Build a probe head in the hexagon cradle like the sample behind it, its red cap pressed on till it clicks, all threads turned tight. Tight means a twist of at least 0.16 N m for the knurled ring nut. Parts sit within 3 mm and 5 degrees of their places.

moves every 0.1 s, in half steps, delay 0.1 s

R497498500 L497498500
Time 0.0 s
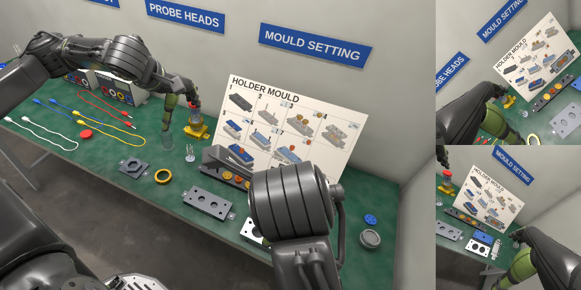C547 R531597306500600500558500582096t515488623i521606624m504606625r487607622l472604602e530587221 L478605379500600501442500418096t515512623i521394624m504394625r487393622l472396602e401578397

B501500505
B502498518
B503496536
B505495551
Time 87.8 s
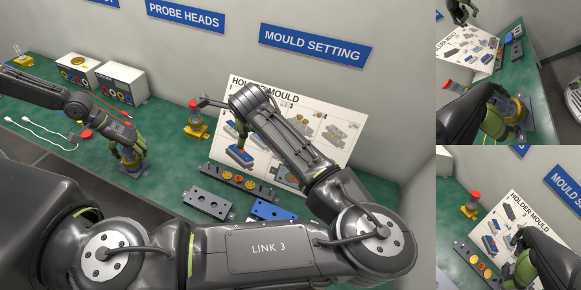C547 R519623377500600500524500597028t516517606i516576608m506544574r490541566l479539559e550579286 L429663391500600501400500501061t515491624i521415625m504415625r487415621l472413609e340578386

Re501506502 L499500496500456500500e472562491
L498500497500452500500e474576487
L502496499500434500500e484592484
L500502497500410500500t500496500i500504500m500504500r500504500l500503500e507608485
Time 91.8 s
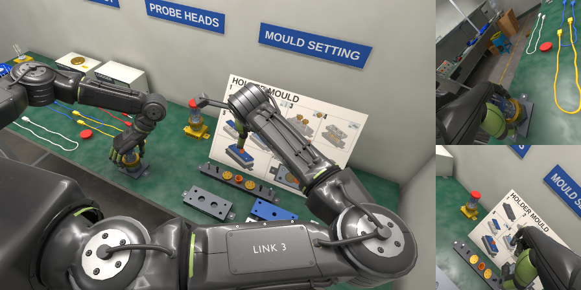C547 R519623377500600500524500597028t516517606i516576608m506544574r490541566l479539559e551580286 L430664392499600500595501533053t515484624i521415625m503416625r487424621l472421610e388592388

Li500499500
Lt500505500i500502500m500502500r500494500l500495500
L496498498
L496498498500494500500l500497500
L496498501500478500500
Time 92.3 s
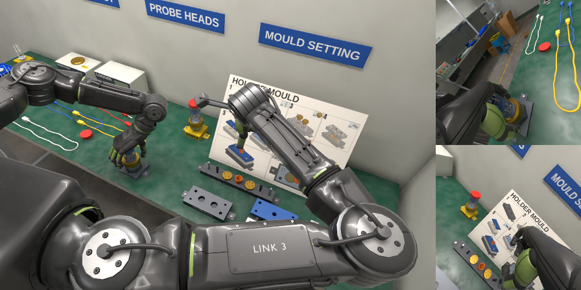C547 R519623377500600500524500597028t516517606i516576608m506544574r490541566l479539559e551580286 L430664392499600500595501532060t515490624i521414625m503415625r487416621l472414610e388592388

L496498501500456500500
L493500500502430499500
L490500500502412499500e463516506
L488498501500402500500e450510508
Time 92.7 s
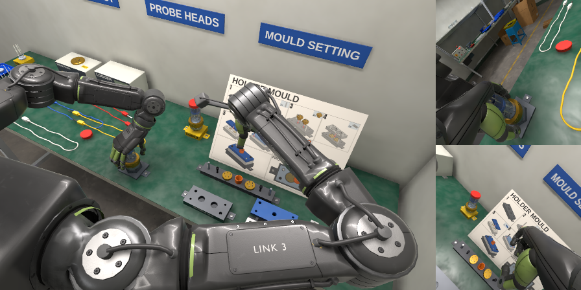C547 R519623377500600500524500597028t516517606i516576608m506544574r490541566l479539559e551580286 L430664392499600500579501561061t515491624i521415625m503415625r487415621l472413610e385595388

L490498500499398498500m501500500e435510509
L492498499499394498500e422512508
L492496496502394499500
L492498496500394500500
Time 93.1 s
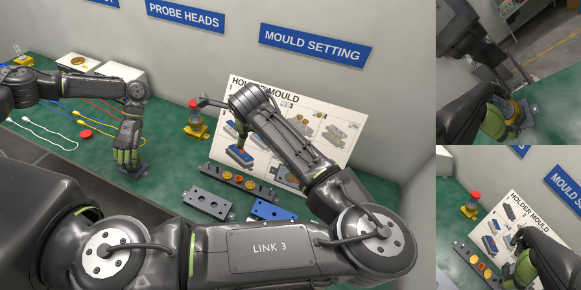C547 R519623377500600500524500597028t516517606i516576608m506544574r490541566l479539559e551580286 L428664393500600500515501599061t515491624i521415625m504415625r487415621l472413610e371596390

L494498495500394500500e401498491
L495498496502394499500e402490485
L497498495502396499500m499502500
L497498495502404499500m499503500e423482481
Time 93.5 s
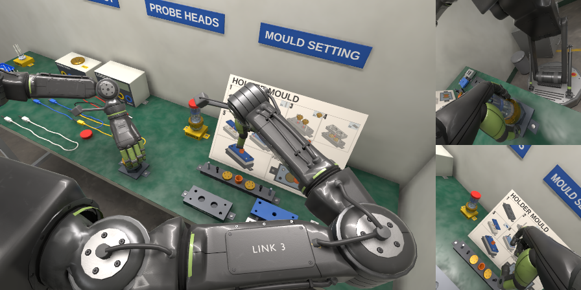C547 R519623377500600500524500597028t516517606i516576608m506544574r490541566l479539559e551580286 L427664392499600500440500580062t515491624i521415625m505413625r487415621l472413610e349596388

L498498497502412499500e444462486
L499498498502422499500
L499498498502434499500i500501500m500504499e482458495
L499500496502444499500m500504499
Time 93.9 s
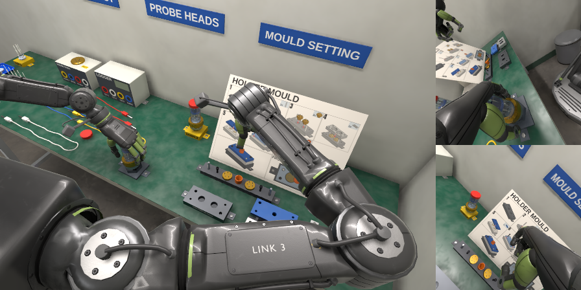C547 R519623377500600500524500597028t516517606i516576608m506544574r490541566l479539559e551580286 L427664391500600500403500525062t515491624i521414625m504413626r487415621l472413610e337590385

Re500500500 L499498496502448499500e489492495
L500498493500444500500i499502500m500504500e478536489
L501498494500436500500i500501500e479574483
L502498499500430500500e486590480
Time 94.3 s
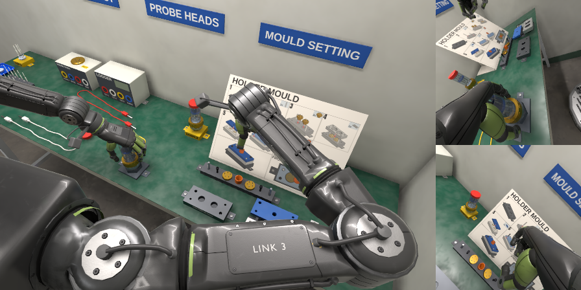C547 R519623377500600500524500597028t516517606i516576608m506544574r490541566l479539559e551580286 L428664390500600500401500484061t515491624i521415625m504415625r487415621l472413610e334589384

L501498502500422500500e505592482
L501498502500412500500t500498500i500502500r500501500
L503498500502418499500t500494500i500501500m500501500r500505500l501509500
L504498499502434499500m500499500
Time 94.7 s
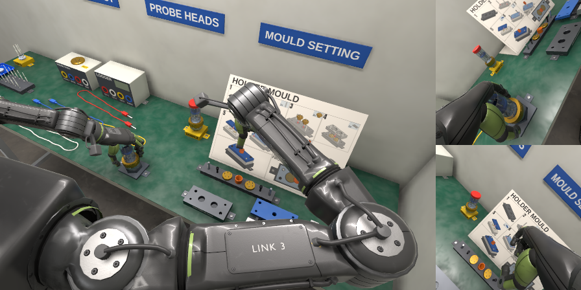C547 R518623377500600500524500597028t516517606i516576608m506544574r490541566l479539559e551579286 L428664391500600500426500432059t515490624i521415625m504417625r487415621l472413610e334607381

L503498498500460500500t500495500r500505500l500502499
L500498497501484502500t500496500r500505500l500501499
Lt500499500i500502500m500501500r500502500l500499500
Lt501494500i500504500m500503500
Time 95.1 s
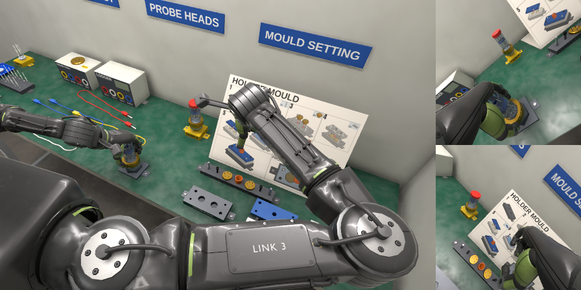C547 R519623377500600500524500597028t516517606i516576608m506544574r490541566l479539559e551579286 L429664391500600500452501412054t515485624i521416625m504416625r487421621l473420609e341613381

Lt501489499i499507500m500504500
L499498498500514500500t501482497i499510499m500505499
L499498498500536500500t501481496i499510499m500505499
L497500500499560498500t502479496i500513499m500507499r500503500l500503500
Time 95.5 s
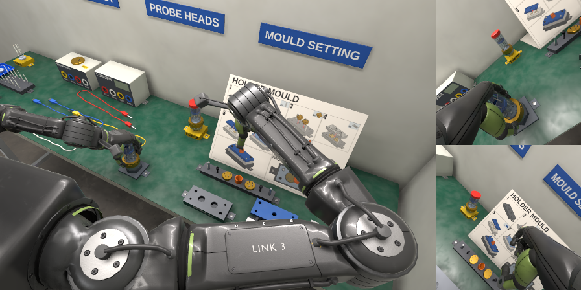C547 R519623377500600500524500597028t516517606i516576608m506544574r490541566l479539559e551579286 L429664391500600501449501414049t515482624i521418625m504419625r487422621l473420610e341612381

L497500500499582498500i500514499e454450498
L497500500500586500500e467436506
L497500500500574500500e490426514
L498500497499566498500t501480496m501507499e508418519
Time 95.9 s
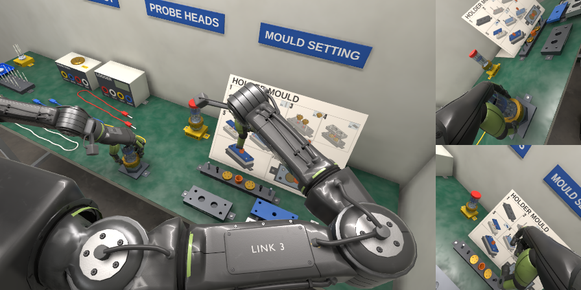C547 R518623377500600500524500597028t516517606i516576608m506544574r490541566l479539559e551580286 L429664391500600500409500459048t515482624i521418625m503419625r487425621l473423610e332598382

L498500497499562498500e524424520
L497500500500558500500
L497500500500556500500
L499500498500556500500
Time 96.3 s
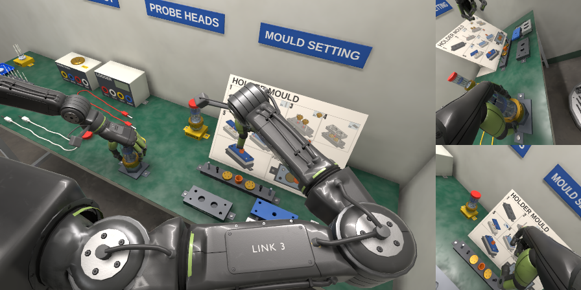C547 R519623377500600500524500597028t516517606i516576608m506544574r490541566l479539559e551580286 L429663391500600500400500502048t515482624i521418625m504419625r487425621l473423610e336588385

L499500498500562500500
L498500497500574500500e533534509
L498500497500586500500
L499500498500596500500e570526517
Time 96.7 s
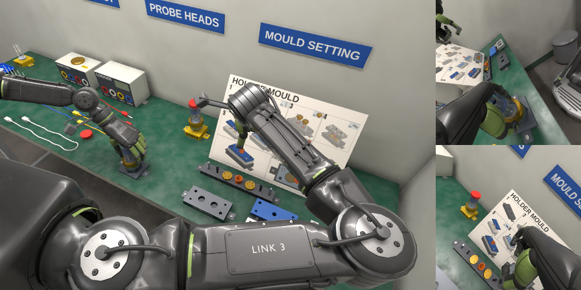C547 R518623377500600500524500597028t516517606i516576608m506544574r490541566l479539559e551580286 L429663391500600500410500543048t515482624i521418625m504419625r487425621l473423610e340593386

L499500496500602500500
L499500496500606500500e599508516
L499500496500608500500
L499500496500600500500
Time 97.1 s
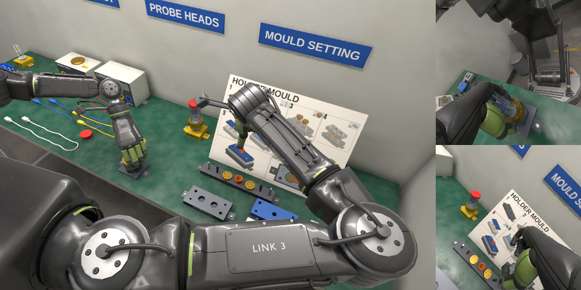C547 R519623377500600500524500597028t516517606i516576608m506544574r490541566l479539559e551580285 L429663392501600500472501596048t514482624i521419626m504420625r487425621l473423610e363597390

L499500496500590500500e585496499
L498500494501578502500
L498500494501570502500
L499500496500566500500
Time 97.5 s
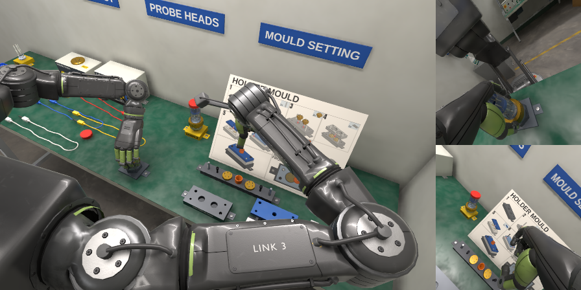C547 R519623377500600500524500597028t516517606i516576608m506544574r490541566l479539559e551580285 L430663392501600499535501594048t515483624i521420626m504420625r487425621l473423610e377596390

L498500497500564500500e541490493
L498500497503562500500
L498500497503564500500t500478495i500511498m500504499
L498498497500560500500
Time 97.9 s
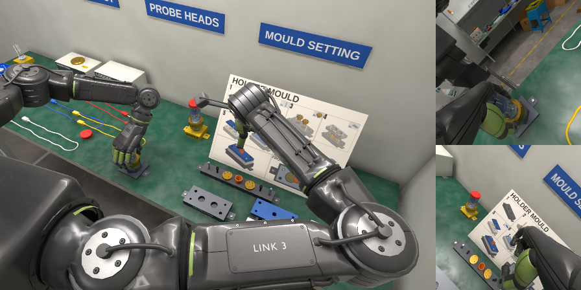C547 R519623377500600500524500597028t516517606i516576608m506544574r490541566l479539559e551579285 L430663392501600499569500572048t516483624i521420626m504421625r487425621l473423610e383594389

L499498496500552500500
L498500497503532500500t497478495i500512499
L496498498503514500500
Lt493479495i501514498
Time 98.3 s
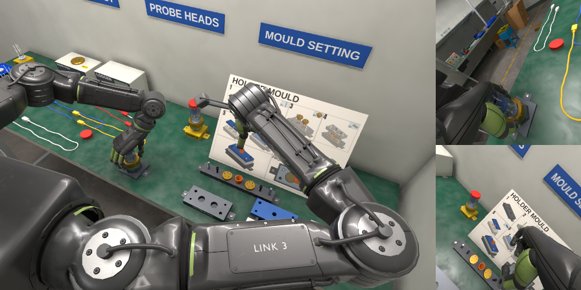C547 R519623377500600500524500597028t516517606i516576608m506544574r490541566l479539559e551579286 L430663391500600499590500544047t519482624i520418625m503421625r487425621l473423610e386593388

hold
Lt494483496i501511499
L496498498500498500500t499494499i500504500m500501500e507494500
L496496498500494500500t501501500i500499500m500499500r500499500l500499500
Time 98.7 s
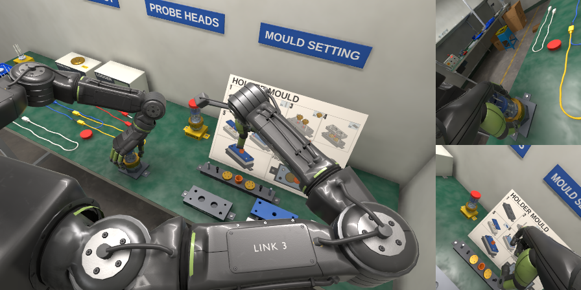C547 R519623377500600500524500597028t516517606i516576608m506544574r490541566l479539559e551579286 L430663391500600499590500543047t518482624i521418625m503421625r487425621l473423610e387593388

Lt501502500i500497500m500497500r500497500l500497500
Lt501504500i500495500m500495500r500494500l500495500
L497498500t498508500i500494500r500491500l501495500
Lt497508500i500499500l501496500
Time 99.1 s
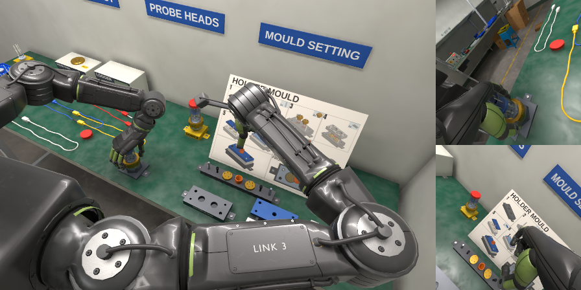C547 R519623377500600500524500597028t516517606i516576608m506544574r490541566l479539559e551579286 L430663391500600499589501545054t519486624i521415625m503418625r487422621l473420610e387592388

L497496500t497504500i500502500m501499500l500496500
L497474500t498500500l499496500
L497446500
L499422498t499499500
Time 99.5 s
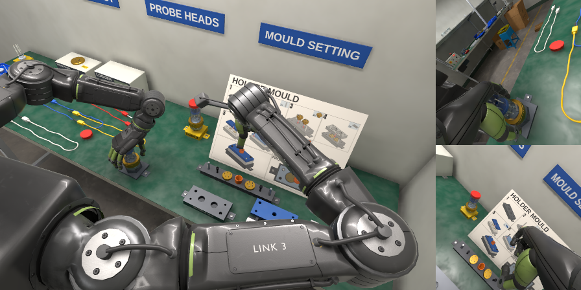C547 R519623377500600500524500597028t516517606i516576608m506544574r490541566l479539559e551579286 L430660391500600499589501545062t516492624i521415625m504415625r487415621l472413610e386589389

Re500498500 L497408500500498500500e494442502
L496422501500492500500e497438500
L494448502500486500500t500499500i500501500r500501500l500502500e496454498
L491472504500482500500t500494500i500503500m500502500e493480500
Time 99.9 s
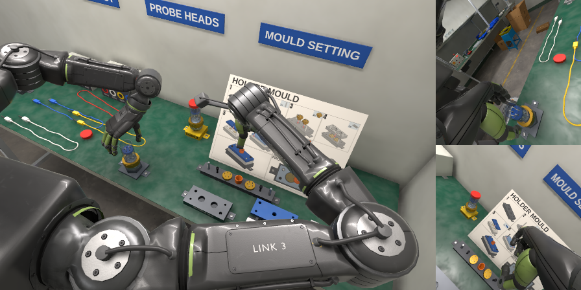C547 R519623377500600500524500597028t516517606i516576608m506544574r490541566l479539559e550579286 L430644391500600499588500547061t515491624i521415625m504415625r487415621l472413610e384579389

L484484509500480500500t500499500i500501500m499500500
L473492517500472500500m500501500
L458498524500462500500
L450506530500454500500
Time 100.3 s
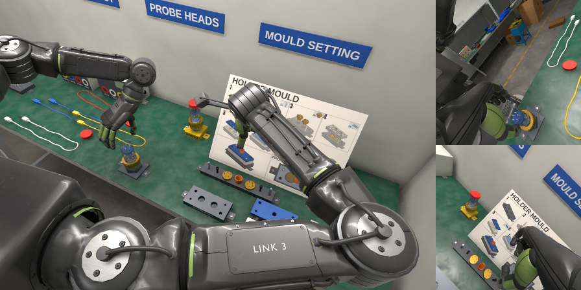C547 R519623377500600500524500597028t516517606i516576608m506544574r490541566l479539559e550579286 L427640393500600499579500561058t515489624i521417625m504416625r487416621l472415610e380577390

L447512532500450500500
L448516534500448500500e446512503
L450516533502446499500e448508502
L449516531501446502500e446512499
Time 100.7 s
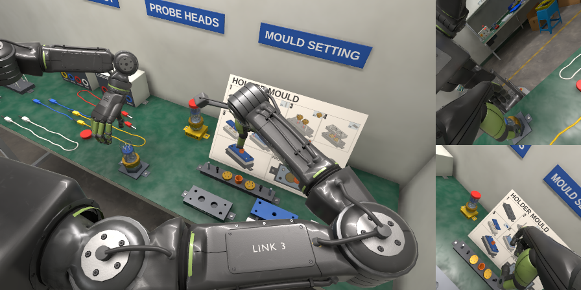C547 R518623377500600500524500597028t516517606i516576608m506544574r490541566l479539559e551579285 L415643402501600499547500588058t515490624i521416625m504417625r487416621l472415610e364580391

L447518532500448500500e447516498
L447520532500448500500e448514495
L449522531500448500500e448514492
L451520532502448499500
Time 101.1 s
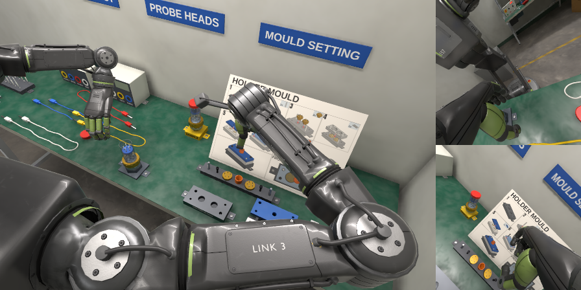C547 R519623377500600500524500597028t516517606i516576608m506544574r490541566l479539559e551579285 L404647409500600500508500600058t515490624i521416625m504417625r487416621l472415610e353583390

L450522533503448500500
L449522531501448502500
L450520530500448500500
L450522530500448500500e458510485
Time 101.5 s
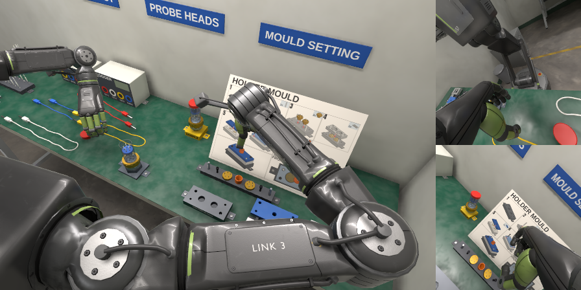C547 R518623377500600500524500597028t516517606i516576608m506544574r490541566l479539559e551579285 L393652416500600500469500595058t515490624i521416625m504417625r487416621l472415610e342586387

L451524532502448499500e461508486
L453526530502448499500
L453528530500446500500
L455530529500448500500
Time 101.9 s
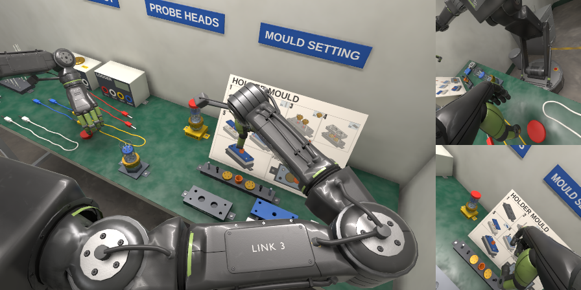C547 R518623377500600500524500597028t516517606i516576608m506544574r490541566l479539559e551579285 L384658422501600500438500579058t515490624i521416625m504417625r487416621l472415610e335588385

L458532524500450500500
L470530516501460502500
L482526510503470500500e484506491
L495514503502484499500
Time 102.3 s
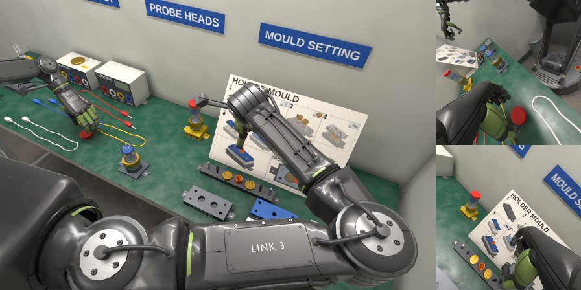C547 R518623377500600500524500597028t516517606i516576608m506544574r490541566l479539559e550579285 L375665428500600500413500549058t515490624i521416625m504417625r487416621l472415610e327592380

hold
L500498497
hold
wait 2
L504508495
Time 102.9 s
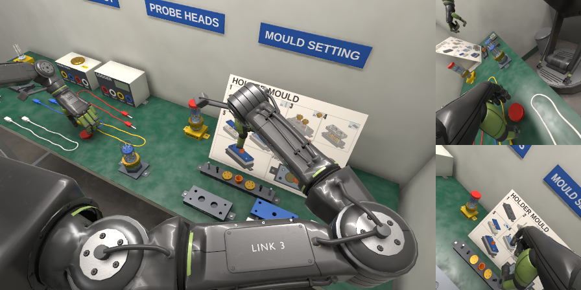C547 R518623377500600500524500597028t516517606i516576608m506544574r490541566l479539559e551579285 L375667429500600500411500545058t515490624i521416625m504417625r487416621l472415610e327592380

L506520491
L504524492500500503500
L502522496t500494500i500506500m500506500r500506500l500505500
L500518497500500500500t500488500i500512500m500512500r500512500l500511500
